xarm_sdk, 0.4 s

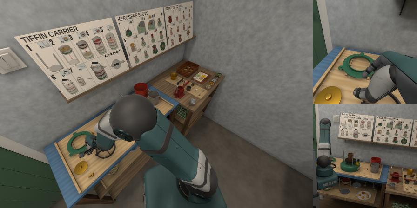R 306 520 108, -23 49 -84, 90 43 0, 17, tips 15 24 124, 15 70 125, 6 43 74. Base. Camera 17 161 773, 65 -10 -75, -15 -99 0
arm.set_servo_cartesian([305.8, 519.6, 107.6, 179.7, -32.9, 115.7])
arm.set_gripper_position(153)
arm.move_thumb(15.0, 24.4, 124.1)
arm.move_index(15.3, 69.9, 125.1)
arm.move_middle(6.5, 43.4, 73.9)
base.move(0.0, 0.0, 0.0)

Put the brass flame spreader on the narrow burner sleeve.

arm.set_servo_cartesian([262.3, 553.5, 65.1, 179.7, -33.3, 120.8])
arm.set_gripper_position(163)
arm.move_thumb(14.7, 23.3, 124.2)
arm.move_index(15.0, 70.7, 125.1)
arm.move_middle(6.5, 43.4, 74.1)
base.move(-0.1, 0.0, 0.0)
